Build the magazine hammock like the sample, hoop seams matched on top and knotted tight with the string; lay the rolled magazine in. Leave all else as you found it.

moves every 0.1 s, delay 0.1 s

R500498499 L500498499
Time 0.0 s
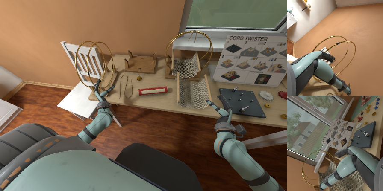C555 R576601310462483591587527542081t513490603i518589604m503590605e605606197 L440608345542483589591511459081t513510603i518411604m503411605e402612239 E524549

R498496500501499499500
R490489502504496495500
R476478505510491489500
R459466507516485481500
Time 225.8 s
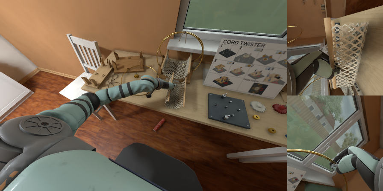C556 R638497307546578541559438551000t511538603i518542604m503540604e618544249 L536626353534566567407514533000t511463603i518456604m503452605e430600309 E524549

L499498499
hold
Ri499493497
hold
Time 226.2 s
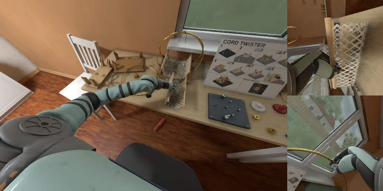C556 R638497307546578541559438551000t511538603i518542604m503540604e618543249 L536626353533566567406514533000t512463603i518456604m503451605e430599309 E524549

Rt502510495i500493497
L499498499t510476487i498518490m501512493
Lt505489495i499509496m500506497
Rt502510496i498493497 Lt499500500i500499500m499500500
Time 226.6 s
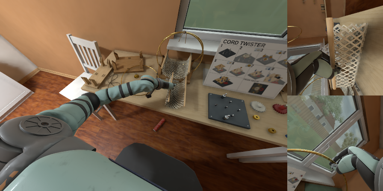C556 R637497307546578541559438551000t512539602i519542604m503540604e617543249 L535626353533566567406514532000t512464603i518456604m504451605e430600309 E524549

Lt500501500m499499500
Rt502511496i497493497 Lt501502500i500498500m499499500
Lt502502500i500498500m500499499
Lt502504500i500497500m500497499
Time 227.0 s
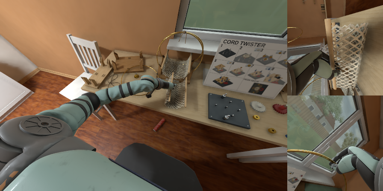C556 R638497307546578541559438551000t512539602i519542604m503540604e617543249 L536626353533566567406514532002t510465603i518453605m504449606e430599309 E524549

Lt502513501i500489500m500491499
Ri499491496 Lt502519501i500484500m500487499
Lt502518501i499485500m500491500
Lt500508500i500494500m500497500
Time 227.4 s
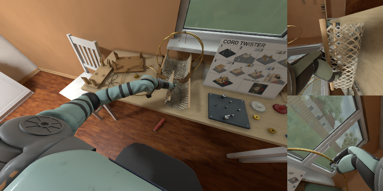C556 R638497307546578541559438551000t511539603i518543605m503540604e617543249 L536626353533566567406514532021t512476604i518444605m503441605e430600309 E524549

Lt500501500m500502500
Li500502500
L497495495
L494491489
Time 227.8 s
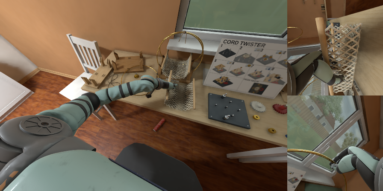C556 R638497307546578541559438551000t511539603i518542605m503540604e617543249 L536626353533566567406514532033t513484604i518438605m503439605e430600309 E524549

L493486486
L493481485
L493477487
L494473489
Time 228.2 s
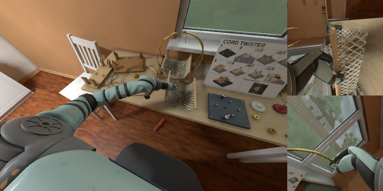C556 R638497307546578541559438551000t511539603i518542605m503540604e617543249 L533621348533566567406514532032t513483604i518438605m503439605e427600308 E524549

L496468491
L497463493
L497466494
L497473496
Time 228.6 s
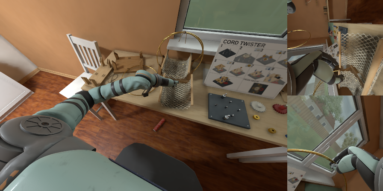C556 R638497307546578541559438551000t511539603i518542605m503540604e618543249 L531608344533566567406514532032t513483604i518438605m503439605e425596311 E524549

L498484497
L499493498
L499497499500500500500
hold
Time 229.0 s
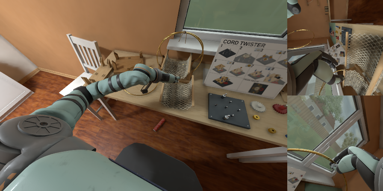C556 R638497307546578541559438551000t511539603i518542605m503540604e617543249 L531601343533566567406514532032t513483604i518438605m503439605e425593313 E524549

hold
hold
L498499502496501502500
L497499505492502504500t500496500i500504500m500504500
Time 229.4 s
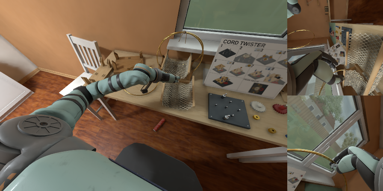C556 R638497307546578541559438551000t511539603i518542605m503540604e617543249 L530601343533566567406514532032t513483604i518438605m503439605e425592313 E524549

L496500507489503505500
L495500508487504506500m500504500
L494500509486504507500t499497500i500503500e504480512
L494500510486504507500t500494499i500504500m500502500
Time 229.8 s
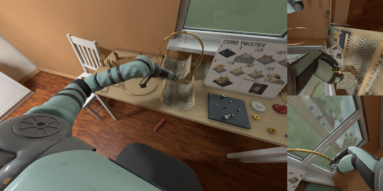C556 R638497307546578541559438551000t511539603i518542605m503540604e617543249 L529601345531576557407513534026t513480604i518442605m504442605e425584318 E524549

L495500510486505507500t499500500i500500501m500500501
L495500509486505507500t500495499i500503499m500502499
L495500509486504507500t501486496i500509497m500505498
L495500509485504507500t500501501i500499500m500499500
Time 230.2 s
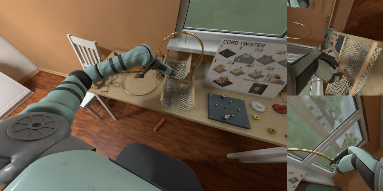C556 R638497307546578541559438551000t511539603i518542605m503540604e618544249 L527603350524591534408510539021t513477604i518444605m504444605e428577323 E524549

L495500509485504506500i500497501m500498501
L495500509486504506500
L495500509487504507500t500504501
L496500508488504506500
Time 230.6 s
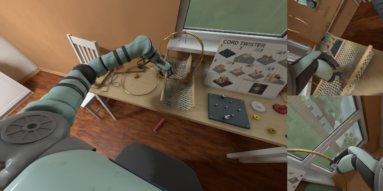C556 R638497307546578541559438551000t511539603i518542605m503540604e617544249 L525604353517597515410510542018t513475604i518445605m504444605e434572326 E524549

L497500506490503505500
L497500503493502504500
L498499501497501502500
L499498500
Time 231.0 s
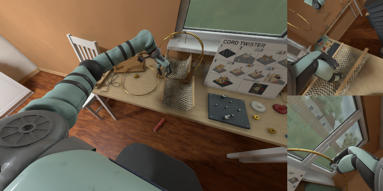C556 R637497307546578541559438551000t511539603i518542605m503540604e617543249 L523605356509600497411510545021t513477605i518444605m504444605e441569328 E524549

hold
hold
hold
B502506500
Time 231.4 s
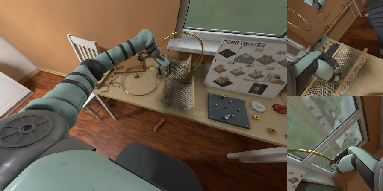C556 R637497307546578541559438551000t511539603i518542605m503540604e617543249 L523605356508600495411509545021t513477605i518444605m504444605e442569328 E524549

B504516500
B507527501
B510537501
L494500502 B512546501
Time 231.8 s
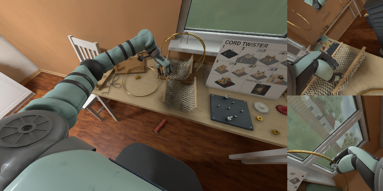C555 R637498308546579542560438551000t511539603i518542605m503540604e615543251 L522605357508600496411509545021t513477605i518444605m504444605e440569329 E524549

B514554501
B515559502
B516561502
B517562501
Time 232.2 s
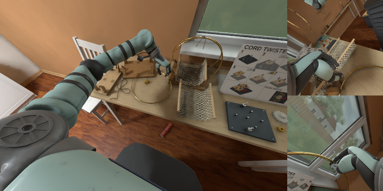C556 R637497308546578541559438551000t511539603i518542605m503540604e614543252 L523605357508600495411509545021t513477605i518444605m504444605e439569330 E524549

B516562501
B515559502
B514553502
B512546501
